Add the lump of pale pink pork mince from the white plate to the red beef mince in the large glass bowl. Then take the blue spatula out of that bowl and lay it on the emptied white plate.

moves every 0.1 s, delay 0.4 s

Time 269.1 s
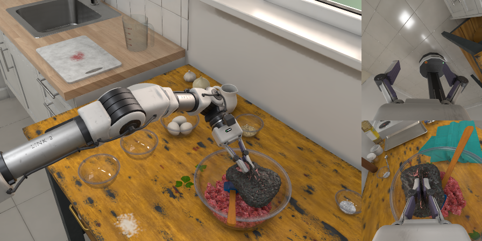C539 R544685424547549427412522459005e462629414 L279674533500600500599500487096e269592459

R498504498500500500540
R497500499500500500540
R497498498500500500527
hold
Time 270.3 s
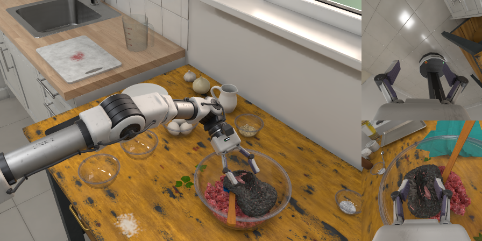C539 R543690424546550427412522459060e461634416 L279674533500600500599500487096e269592459

R485469508503504500500
R484465499506508501500
R485466485510514503500
R487471473514518504496
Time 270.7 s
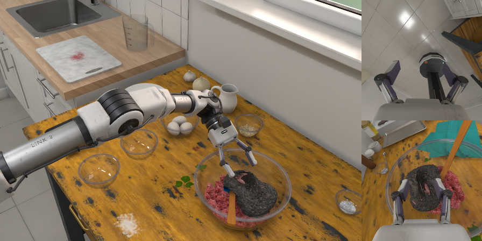C539 R540683429546550427411522459060e460629418 L279674533500600500599500487096e269592459

R489484467514519504500
R489500467513518504495
R490516473511515504500
R491526479508512503500
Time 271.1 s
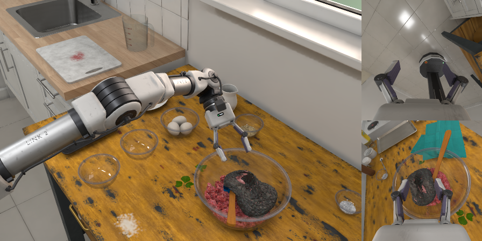C539 R534668423528564429404524483056e461618410 L279674533500600500599500487096e269591459

R494523486505508502500
R495515491503505501500
R496507494
hold
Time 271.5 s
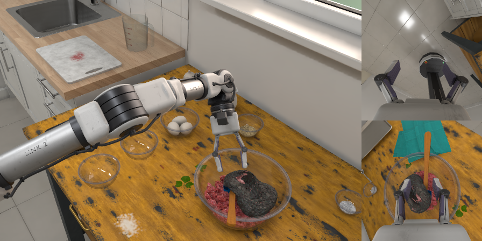C539 R531675413513575435402520504052e467617397 L279674533500600500599500487096e269592459

R498499498
hold
hold
hold
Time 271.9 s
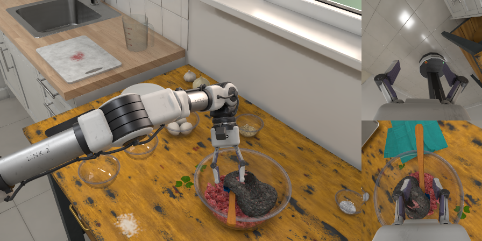C539 R530679411509577436402519509052e468618394 L279674533500600500599500487096e269592459

R497498498
R496497497
R497497497
hold
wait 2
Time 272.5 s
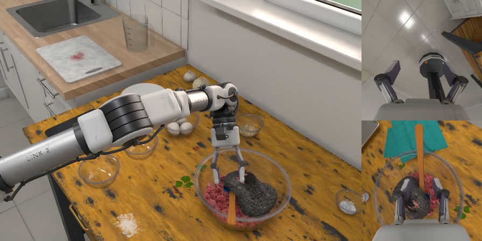C539 R530679411509577436402519509052e468618393 L279674533500600500599500487096e269592459

R499502494
R499505488501500500500
R500510483
R501513480501499500500
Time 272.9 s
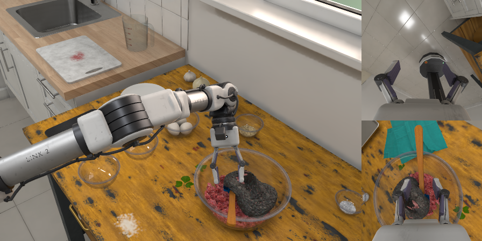C539 R530679411509577436402519509052e468618393 L279674533500600500599500487096e269592459

R501514482
R500514485
R499511488
R499508490
